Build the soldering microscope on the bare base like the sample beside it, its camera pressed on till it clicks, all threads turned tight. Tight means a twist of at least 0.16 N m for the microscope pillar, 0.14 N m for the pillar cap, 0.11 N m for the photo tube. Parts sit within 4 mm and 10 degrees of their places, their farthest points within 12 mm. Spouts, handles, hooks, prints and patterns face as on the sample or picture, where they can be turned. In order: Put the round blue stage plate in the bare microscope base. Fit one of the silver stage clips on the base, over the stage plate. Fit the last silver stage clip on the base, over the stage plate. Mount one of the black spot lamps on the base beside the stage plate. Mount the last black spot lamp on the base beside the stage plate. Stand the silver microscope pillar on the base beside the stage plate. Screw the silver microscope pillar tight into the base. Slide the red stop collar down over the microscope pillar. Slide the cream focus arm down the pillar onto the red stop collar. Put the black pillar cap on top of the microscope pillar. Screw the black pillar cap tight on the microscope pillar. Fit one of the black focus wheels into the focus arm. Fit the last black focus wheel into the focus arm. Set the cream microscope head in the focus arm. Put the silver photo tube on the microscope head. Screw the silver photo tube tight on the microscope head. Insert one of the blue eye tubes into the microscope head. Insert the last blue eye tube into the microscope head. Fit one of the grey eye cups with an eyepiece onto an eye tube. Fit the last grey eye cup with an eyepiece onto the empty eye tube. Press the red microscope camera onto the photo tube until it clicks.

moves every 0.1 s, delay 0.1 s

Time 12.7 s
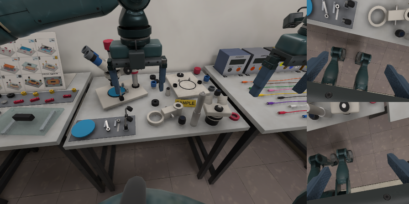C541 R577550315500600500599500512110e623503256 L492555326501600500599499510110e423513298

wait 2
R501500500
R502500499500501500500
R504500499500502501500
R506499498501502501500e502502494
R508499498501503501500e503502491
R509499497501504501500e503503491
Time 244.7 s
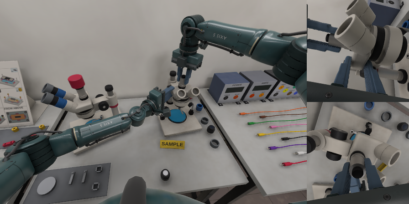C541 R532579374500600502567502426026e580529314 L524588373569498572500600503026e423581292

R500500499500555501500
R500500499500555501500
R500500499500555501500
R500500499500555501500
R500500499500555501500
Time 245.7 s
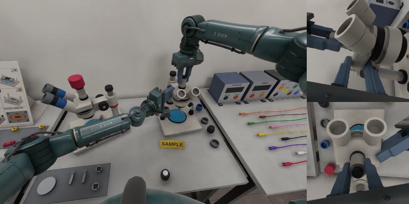C541 R532579374499600502403500475026e580526313 L524588373569498572500600503026e423582292

R499499498500555501500
R499499498499554501500 L500500501
R499499498499554501500
R498499498499555501500e497492499
R498499498499555501500
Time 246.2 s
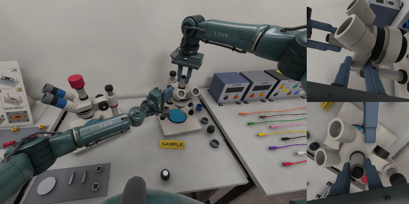C541 R532579374499600503419498559026e580525313 L523588373570497572501600503026e423582292

R498499499500555501500
R499499500500556501500
R500499500500557501500
R500499500500554502500
R500499500500543501500
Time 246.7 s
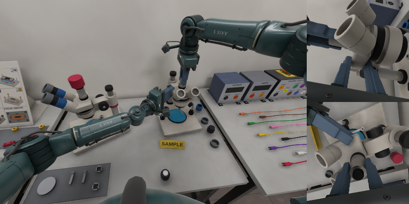C541 R532579374500600502511498599027e579522313 L524588373570498572500600503026e423581292

R501499500500529501500
R501499499500516500500 L500500499
hold
hold
hold
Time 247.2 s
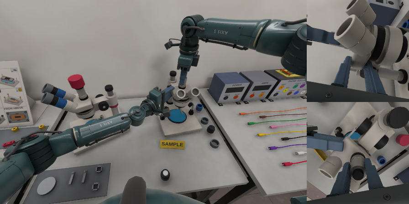C541 R532579374500600502536498593026e579522312 L524588373570498572500600503026e423581292

R500499500500501500526 L500500499500499500518
hold
hold
hold
R500501500
hold
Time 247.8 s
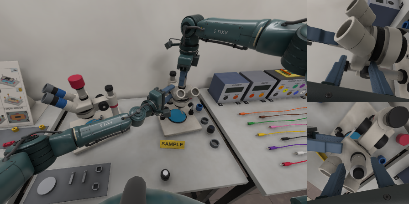C541 R532579374500600502536498593052e579522313 L524588373569498572500600503044e423581292

R500498499 L498500499
R500495500 L496500496
R500488500 L491500491498500500500
R500479499 L484501484495500499500
R502473499500500501500 L477499477487499496500
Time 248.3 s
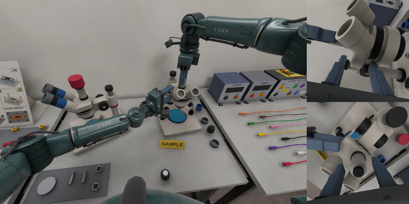C541 R532577374500600502536498593052e579521312 L522588371569499572500600502044e420580292

R506473500500500502500 L471498471476499493500
R514482502500501502500 L466496469468497492500e457447501
R526498505501501503500 L463494469464495492500e459440498
R536514507501500504500 L462491469463492492500e464440493
R541526508501500504500 L461489468464490492500e467440487
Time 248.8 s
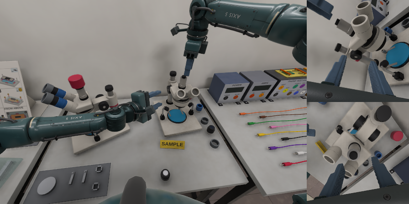C541 R538567374497600503537498593052e582517310 L507586357567522571512591461044e401561291

R540533509502500504500 L461487469464488493500e471443483
R537536509502500505500 L460486470465485493500
R534539508502500505500 L460485470466483494500e479450475
R532542508501501504500 L459486470466481495500
R528544509501501504500 L459485470467479496500
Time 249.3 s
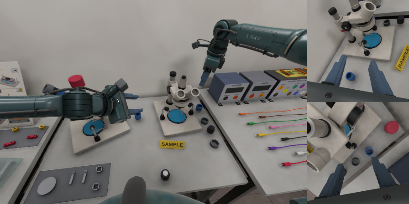C541 R559586379487599506537499593052e596530306 L484579339555559559539544419044e384529278

R523545509502501505500 L459486470469478497500
R517548508502500505500 L458486469470476499500
R510549508502500504500 L457486469471474500500e488485473
R503544507502500503500 L457487469472473501500e490488475
R498532505 L456489470474472503500e491489476
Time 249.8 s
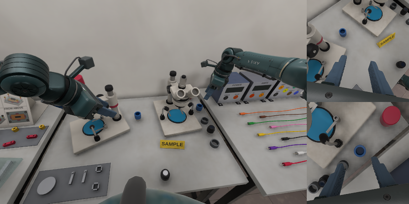C541 R568611384479597508538500592052e597543307 L462572323536585539573500431044e376520263

R497519502501500502500 L455490469476471505500
R499508501 L455491469477469506500
L455493469479468508500
L454495470480469510500
L459497474484472510500
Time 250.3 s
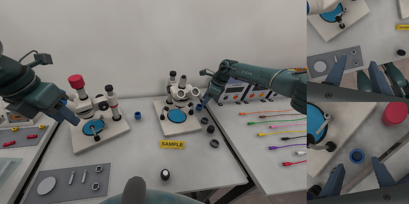C541 R567618385477597509538500592052e596546308 L439568307513598514598490481044e372519252

L469499481489479508500
L481500489493487506500
R500500500 L491500496
L498500499499498501500
hold
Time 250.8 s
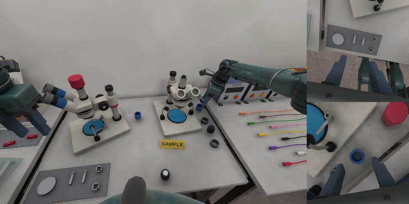C541 R567618384477597509538500592052e596546308 L427568300501600501600499508044e371520249

hold
R498507500
R496515501
R494524502
R493528503
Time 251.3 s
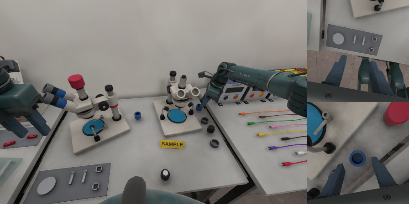C541 R566623385477597509538500592052e594549309 L427568300501600501600499508044e371520249

R495525502500501499500
R496518502
R498508501500500500500
R499503500
hold
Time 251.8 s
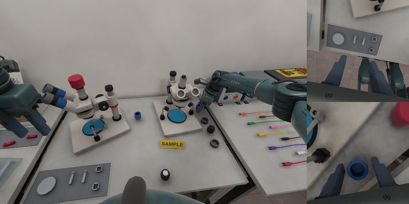C541 R564631385477597509539501592052e589553310 L427568300501600501600499508044e371520249

hold
R500500500500500500460
R500500500500500500460
R500500500500500500460
R500500500500500500460
hold
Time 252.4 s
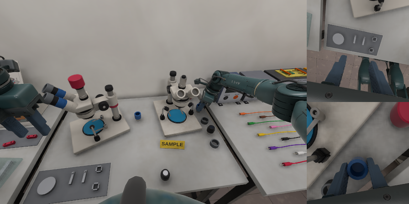C541 R564631385477597509539501592035e589553310 L427568300501600501600499508044e371520249

hold
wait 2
R500497500
R500493500
R500485500501499500500
R500477500503497501500
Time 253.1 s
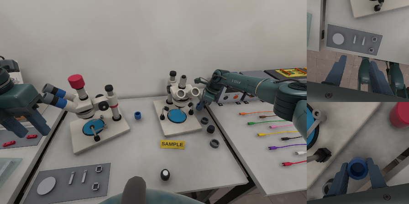C541 R564628385477597509538500592034e591552310 L427568300501600501600499508044e371520249

R500464498506492501500
R501453495508488501500
R501448489510486501500
R501449484510486501500e533474476
R501451479511486501500e533477473
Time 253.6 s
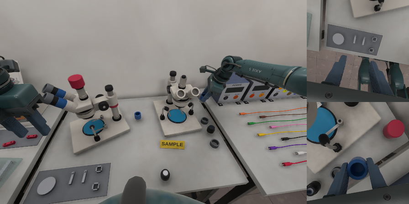C541 R565605382473594519519486597034e606540301 L427568300501600501600499508044e371520249

R500453475511486501500
R498456469511486500500
R495459465511487500500
R489464462511487499500
R484468461511487499500
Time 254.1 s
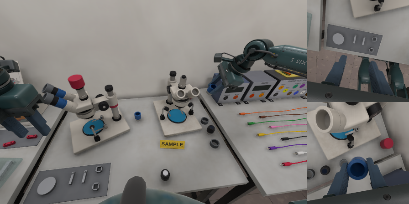C541 R563582365468589532496465594034e621534284 L427568300501600501600499508044e371520250

R476473461511487498500
R469478464512487498500
R460483470512487497500
R454489477512487497500
R450496488512488497500e489491517
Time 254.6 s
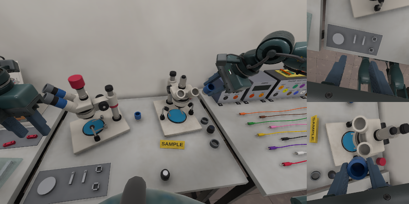C541 R546572348463582543474446580034e625533277 L427568300501600501600499508044e371520250

R452502498512489497500 Le501496499
R464506505509492497500
R479508507506495498500
R492506506503497499500 L500500500
hold
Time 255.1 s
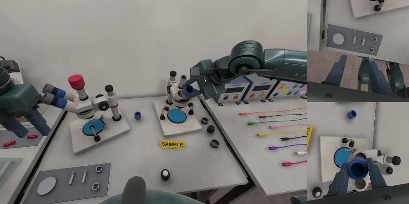C541 R530574349460578549461437568034e619530286 L427568300501600501600499508044e371519249

hold
hold
R496501502501502498500
R493503504501503496500
R493502503501503497500
hold
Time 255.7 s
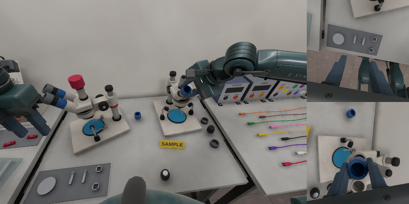C541 R528575350463578551461438568034e617529289 L427568300501600501600499508044e371519249

hold
hold
R500502501
R500504503
R499506505
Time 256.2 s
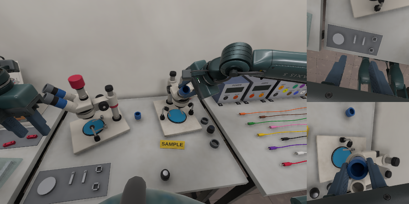C541 R528575351465578551462438568034e616529290 L427568300501600501600499508044e371519249

R499507505
R499508505
R500507506
R499507506
R499506505
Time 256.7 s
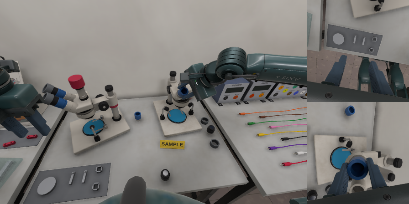C541 R527579354464578551462438568034e614531292 L427568300501600501600499508044e371519249

R499504503
R500501501
hold
hold
R500500501500500500518
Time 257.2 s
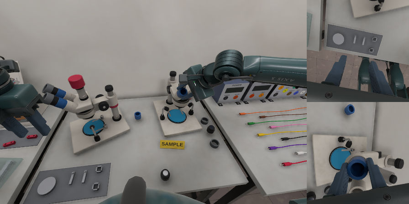C541 R527580355464578551462438568034e614531292 L427568300501600501600499508044e371519249

hold
hold
hold
R501499499
R502496497
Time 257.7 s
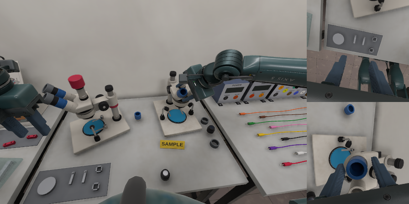C541 R527580355464578551462438568052e614531292 L427568300501600501600499508044e371519249

R504489493500499499500
R507482487500498499500
R503482481501495496500
R492487476501491492500
R476500475501486487500e484486515
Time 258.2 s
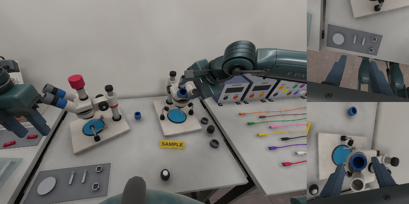C541 R528573347466580550453439564052e616529289 L427568300501600501600499508044e371519249

R462512477502481484500e469484528
R454523484502478482500e456487537
R452529493501477482500e448493539
R454533503501476482500e445499536
R456534511501475483500e444503531
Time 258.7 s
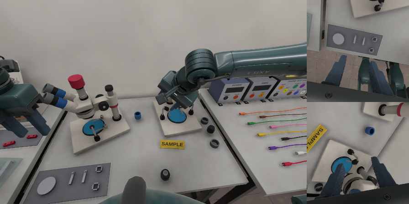C541 R506584341474588540417459537052e594523307 L427568300501600501600499508044e371519249

R459535517500475484500e445509526
R462535523499475485500e446513521
R466535528499475486500e449516516
R470534532499475487500
R474535534498475487500
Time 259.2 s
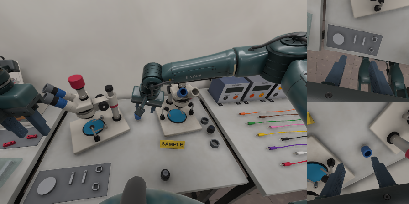C541 R488601351483594531402482500052e571528316 L427568300501600501600499508044e371519249

R478535536498474488500
R485531531498478490500
R492524522498484493500
R497515512499491496500
R500507506500496499500
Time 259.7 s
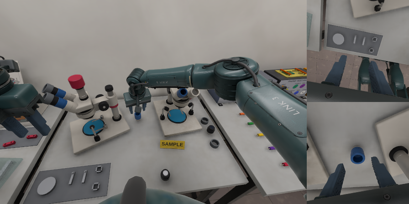C541 R479617365490597522407499463052e549541318 L427568300501600501600499508044e371519249

R500501502
hold
hold
R500507503
R500515505
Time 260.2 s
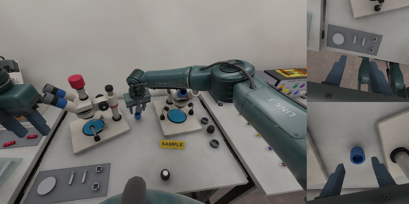C541 R479618366490597522408499462052e548543318 L427568300501600501600499508044e371519249

R499524506
R498528507
R497525505
R498517504
R499508502
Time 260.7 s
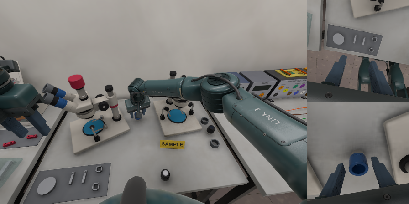C541 R478630369490597521408499462052e542551316 L427568300501600501600499508044e371519249

hold
hold
hold
R500500500500500500460
R500500500500500500460
R500500500500500500460
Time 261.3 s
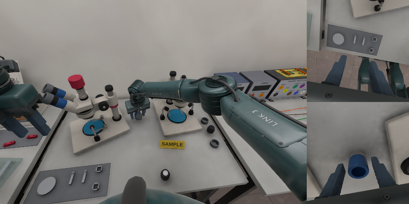C541 R478631369490597522408499462043e542552316 L427568300501600501600499508044e371519249

R500500500500500500461
hold
hold
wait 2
R500497500
R500492500
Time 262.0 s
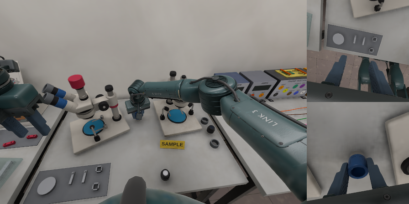C541 R478631369490597522408499462034e542552316 L427568300501600501600499508044e371519249

R500482500502501500500
R501472498504501501500
R504458494506501501500
R507449490508501502500
R510445486509501502500
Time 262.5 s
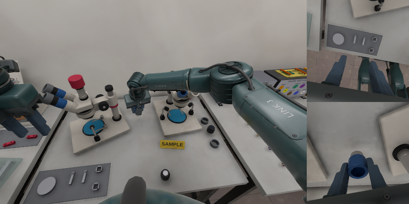C541 R479614367488595530407500463034e551539318 L427568300501600501600499508044e371519249

R514446482509501502500
R517447480509501502500e532457493
R520449479509502502500
R523451478509502502500
R526453477508501502500
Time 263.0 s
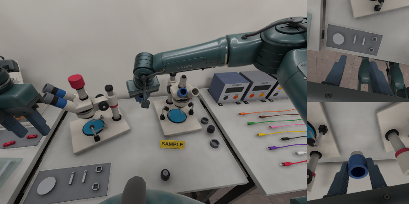C541 R488589358486588545406503465034e565522316 L427568300501600501600499508044e371519249

R530456478508501502500
R535458479509501502500
R540462481509501502500
R545468483509501502500
R551477488509502502500e553499469
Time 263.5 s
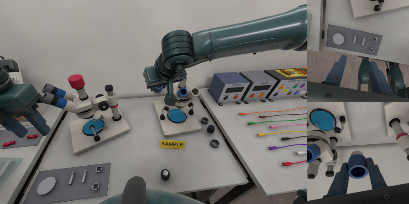C541 R508566346483578560405504468034e591509303 L427568300501600501600499508044e371519249

R555485493509502502500e555507465
R557497500509501502500e555519463
R556508507509501502500e553529462
R552519514509501502500
R544525519509501502500
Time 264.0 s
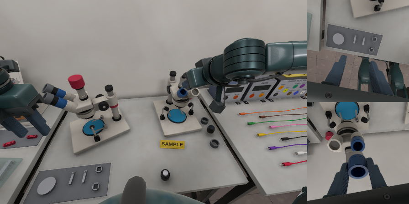C541 R536565347481566573405505471034e618520284 L427568300501600501600499508044e371519249

R530524519507501501500
R516519515505501501500
R506510509
hold
hold
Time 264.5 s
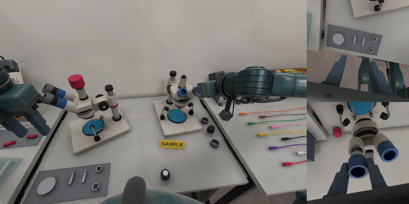C541 R544573353481560578404506472034e623528279 L427568300501600501600499508044e371519249

hold
R498504503501500500500
R497507506
R498509507
R499507506
R499507506
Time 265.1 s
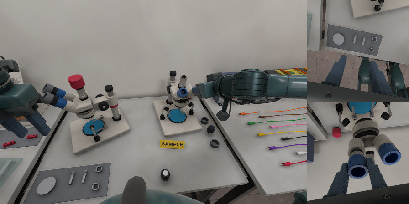C541 R544575355481559578404506472034e622529281 L427568300501600501600499508044e371519249

R499507506
R499507506
R499506505
hold
hold
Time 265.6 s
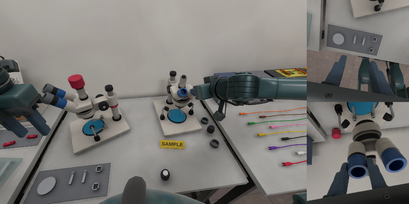C541 R543579358480559578404506472034e620530284 L427568300501600501600499508044e371519249

hold
R500500500500500500520
hold
hold
hold
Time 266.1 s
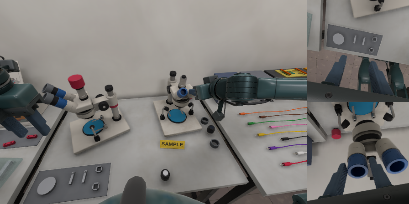C541 R543579358480559578404506472052e620530284 L427568300501600501600499508044e371519249

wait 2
R500499499
R501497496e501495497
R502492490
R504487482499500499500
R507486475495498496500
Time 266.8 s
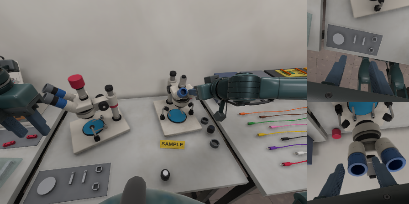C541 R543578357480559578404506472054e621529282 L427568300501600501600499508044e371519249

R511487472491496493500
R515498477488494491500
R520514489487493490500
R523531504485492489500
R523542515482490488500
